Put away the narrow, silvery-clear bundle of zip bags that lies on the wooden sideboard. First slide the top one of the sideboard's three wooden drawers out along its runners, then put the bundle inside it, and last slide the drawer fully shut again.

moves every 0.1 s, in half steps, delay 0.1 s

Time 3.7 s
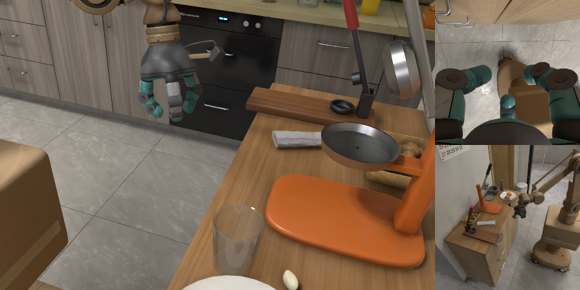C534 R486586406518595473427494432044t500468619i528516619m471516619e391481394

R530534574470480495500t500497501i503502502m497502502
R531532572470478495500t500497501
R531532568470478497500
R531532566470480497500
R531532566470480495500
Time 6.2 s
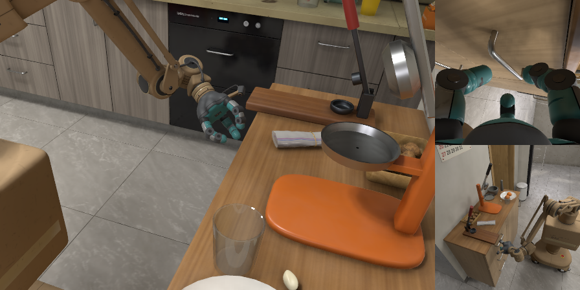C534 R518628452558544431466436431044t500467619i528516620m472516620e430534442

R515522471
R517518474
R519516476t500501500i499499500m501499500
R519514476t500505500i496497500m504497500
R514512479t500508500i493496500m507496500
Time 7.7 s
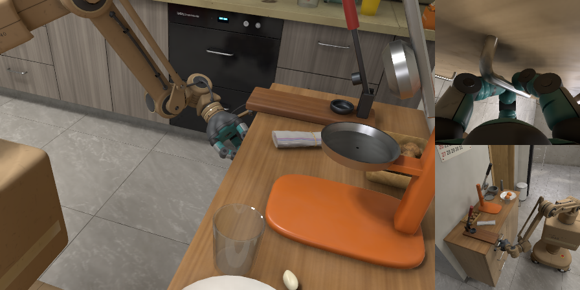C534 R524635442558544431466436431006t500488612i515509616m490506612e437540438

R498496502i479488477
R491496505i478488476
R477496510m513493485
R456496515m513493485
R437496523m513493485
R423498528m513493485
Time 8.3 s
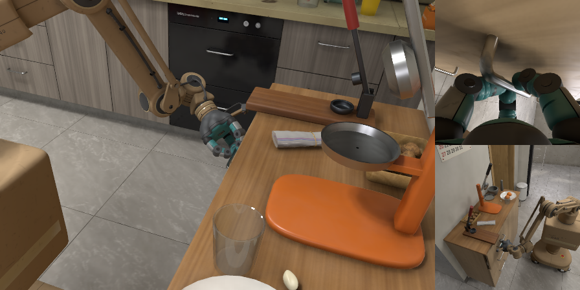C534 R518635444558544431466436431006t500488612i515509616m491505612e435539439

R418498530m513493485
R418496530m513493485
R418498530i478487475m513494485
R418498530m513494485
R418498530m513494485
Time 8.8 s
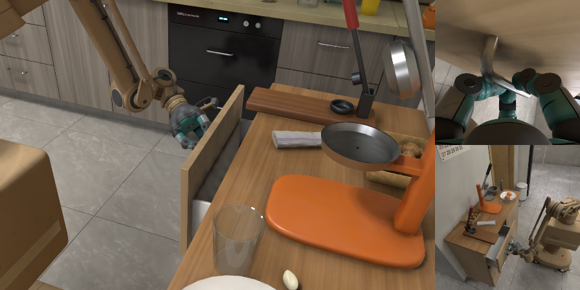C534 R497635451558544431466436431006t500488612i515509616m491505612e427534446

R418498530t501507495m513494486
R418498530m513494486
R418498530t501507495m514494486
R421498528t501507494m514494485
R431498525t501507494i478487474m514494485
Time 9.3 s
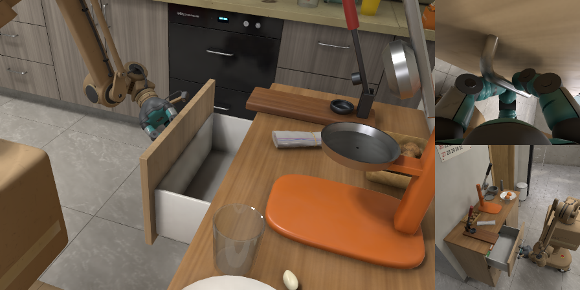C534 R476635458558544431466436431006t500488613i515509616m491505612e416532453

R450498519t501507494m514495485
R468498513t500504497i486492487m508497492
R483498508t500501500i498499499m501500499
R491498505502500500500t500499500i500500499m499500500
Ri500500499
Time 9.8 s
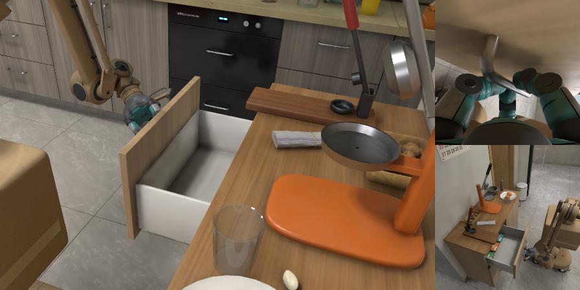C534 R466635461558544431466436431008t500487613i517510617m491505613e410531457

Rt500499499i499500499m499500500
Rt500499500i499500499m499501500
Rt500495500i502501499m496502500
Rt500487504i507504501m487508504
Rt500483505i510506501m485508505
Rt500488505i508505502m487507506
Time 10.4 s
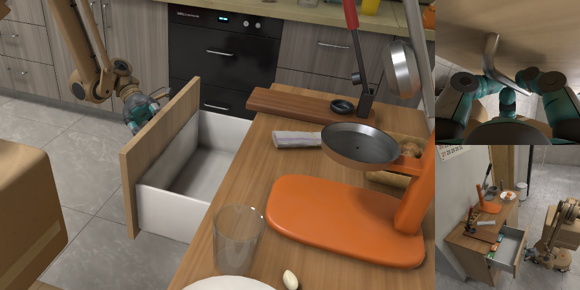C534 R466635461558544432466437430017t500482614i520512617m487508613e410530457

R498496502i504502502
R489490513t500498502
R480480522t500499501m497502501
R473462527502500502500m498501501
R473442523504500504500t500497500i502501500m497502501
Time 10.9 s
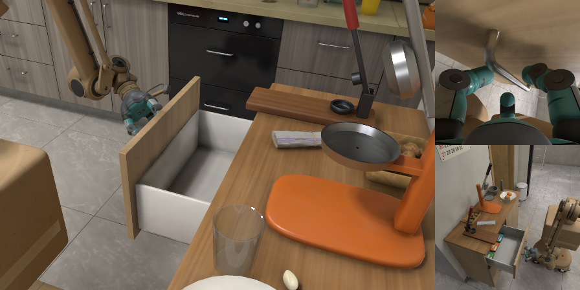C534 R463633464558544432466437430040t500469619i527516619m474515619e407529457

R484420502507498509500t500493500i505503500m494503500
R494404483511498511500t500490500i508505500m492505500
R501398472513498513500t500489500i510506500m490506500
R505398468515496514500t500488500i511506500m489506500
R514398465516496516500t500488500i511507500m489507500
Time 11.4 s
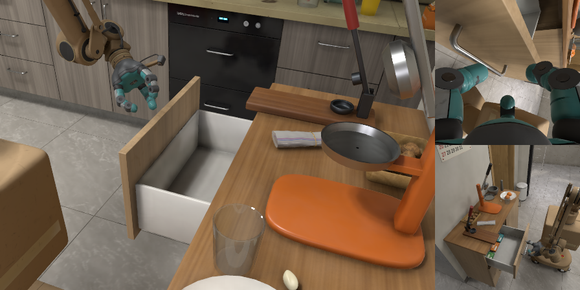C534 R460611464554555436473440425056t500460620i533519620m467519619e399506444

R524402460518496518500t500488500i511507500m489507500
R543412456518496518500t500488500i511507500m488507500
R559424454520496518500t500488500i511507500m488507500
R574442452520496520500t500490500i510506500m490506500
R586458451520496520500
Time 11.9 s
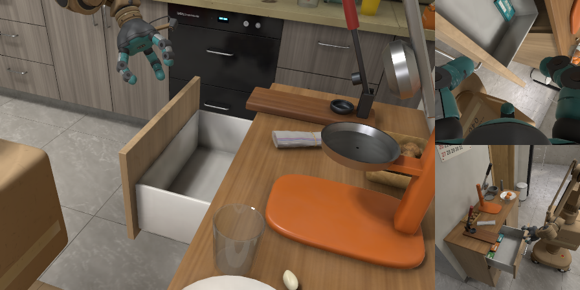C534 R469586453545574450485450414092t500443620i548528620m451528620e391486415

R594472452520494518500
R598480452518494516500
R600484452518496516500
R599486454518496516500
R600486452516496516500
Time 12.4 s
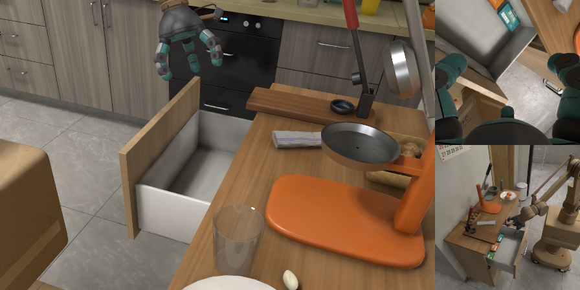C534 R494577440531589466497466406106t500437620i555532620m445532620e396485405

R600486452516496516500
R600490452518496518500
R600494452516496516500
R600500452517496514500
R598506452517498514500
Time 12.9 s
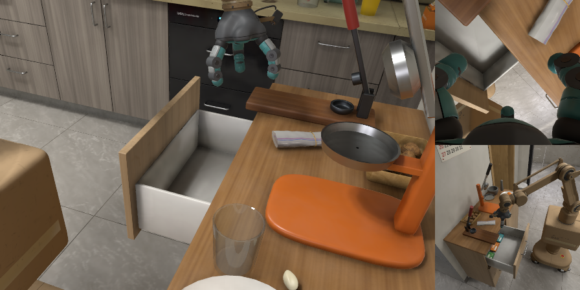C534 R521574427516597482505481402106t500437620i555532620m445532620e414492403

R598512452515498514500
R595518454513496513500
R587522459513498511500
R574520464511498509500
R549514475506498505500
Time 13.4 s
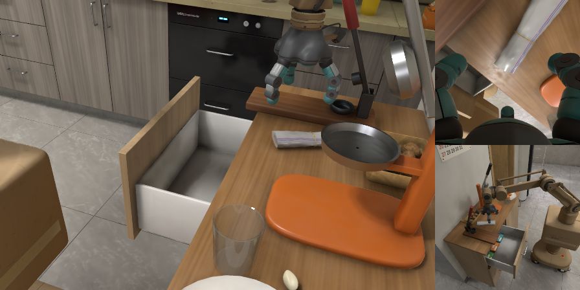C534 R547578415502600497508496400106t500437620i555532620m445532620e439514398

R526510487502500502500
R511502495502500500500
hold
hold
hold
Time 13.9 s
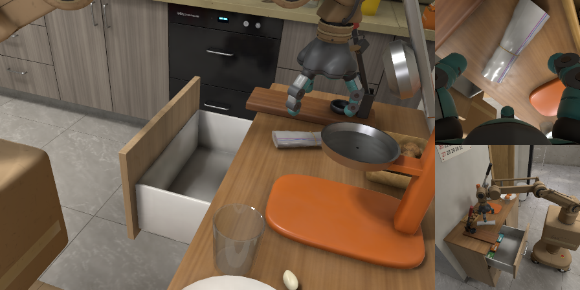C534 R555580411499600500509500400106t500437620i555532620m445532620e447526397

R504518498
R509538495
R513554493
R513562493500502498500
R509558495
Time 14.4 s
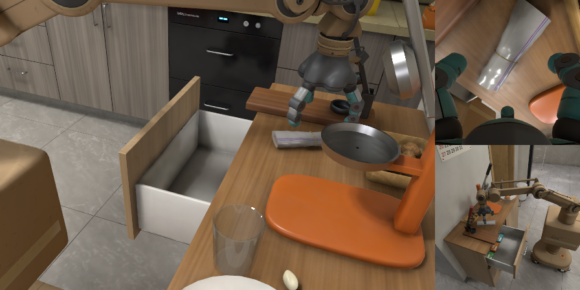C534 R556587410500600500509500400106t500437620i555532620m445532620e448529397

R504548496t500501500i499499500m501499500
R502540500t500505500i496498500m504498500
R500534500t500508500i493496500m507496500
R498518500t500511500i491495500m510495500
Rt500512500i490494500m510494500
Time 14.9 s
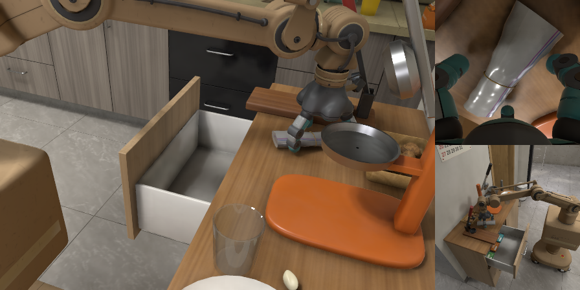C534 R558601409500600500508500400099t500440620i552530620m448530620e450533396

Rt500512500i490494500m510494500
Rt500512500i490494500m510494500
Rt500512500i490494500m510494500
R500500500t500512500i489494500m511494500
Rt500512500i489494500m511494500
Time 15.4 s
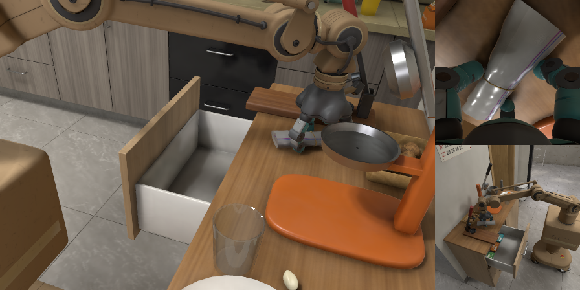C534 R558601409500600500508500400067t500458620i539523620m461522620e450533396

Rt500512500i489493500m511494500
Rt500512499i488493499m511493499
Rt500507499i493496499m507496499
Rt500503499i493496499m507496499
Rt500503498i496498498m503498498
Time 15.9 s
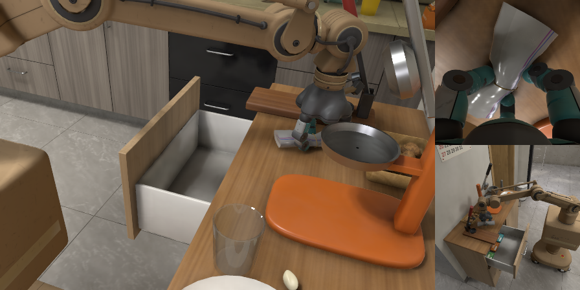C534 R558601409500600500508500400041t500471621i527516621m473516621e450533396

Rt500508496i491495495m509495495
Rt500513494i486492491m514492491
Rt500515492i483490489m517490489
Rt500512494i486492491m513492491
Ri490494493
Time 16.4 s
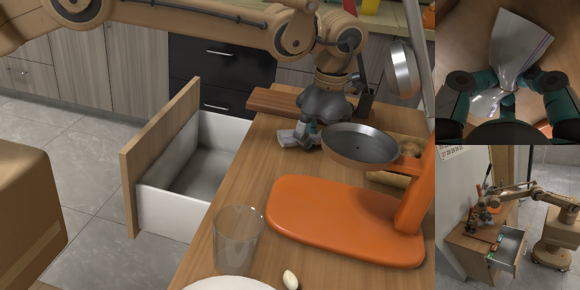C534 R558601409500600500508500400024t500477618i519511617m481511616e450533396

Rm507496495
Ri493496495
hold
hold
hold
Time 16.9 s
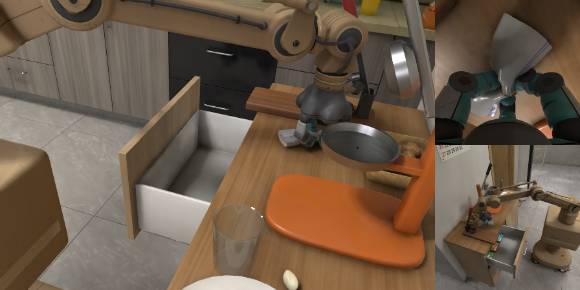C534 R558601409500600500508500400017t500480617i515509615m484509614e450533396

hold
R500482500
R500462500500498500500t500507496
R498438502498492500500
R494422503498484500500
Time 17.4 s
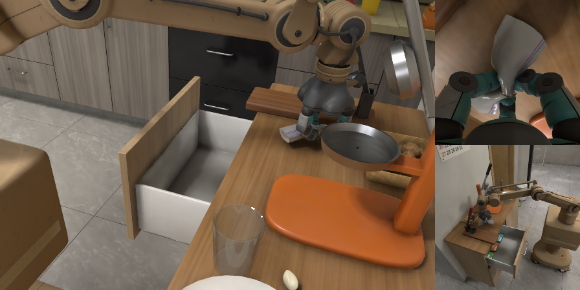C534 R558596409500600500510500400016t500480617i515509614m484509614e450532396

R483426508500474500500
R471438511500468500500m506496496
R458456518500466500500
R450470521500464500500
R441484526500464502500
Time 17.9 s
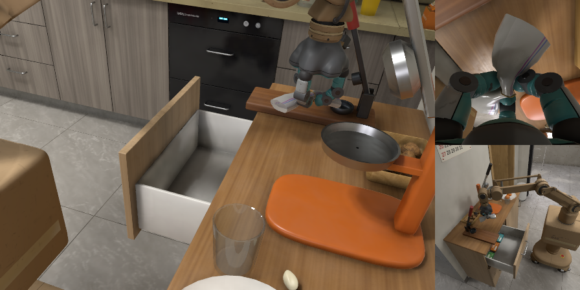C534 R550579413501600500537499407015t500480617i515508614m485509614e444521397

R435494529500466502500
R432500531500466500500i495497497m505497497
R433500529500466500500t500506497
R430500531500466502500
R430502531500466502500
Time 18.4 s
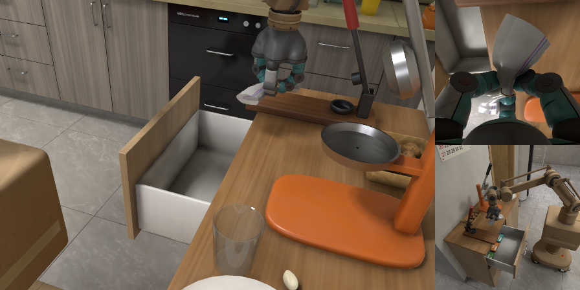C534 R532579421501600499565499424015t500480617i515508615m485509615e429503399

R430504531500466502500t500506497i496498498m504498498
R430506531500466502500t500505498i498499499m503499499
R430512531502464502500t500504498i499499499m501499499
R433522529502466502500t500503499i499500500m501500500
R437534527500468502500t500502499i501500501m499500501
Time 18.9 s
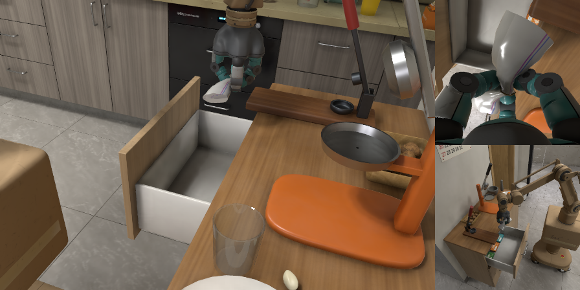C534 R513581429500600500587500450017t500479618i516509616m484509616e416493400

R445542524500472502500t500501500i502501502m499501502
R460536518500480502500t500501500i502501501m498501501
R475526511500488500500t500501500i502501501
R487514507500494500500m499501501
Rt500501500
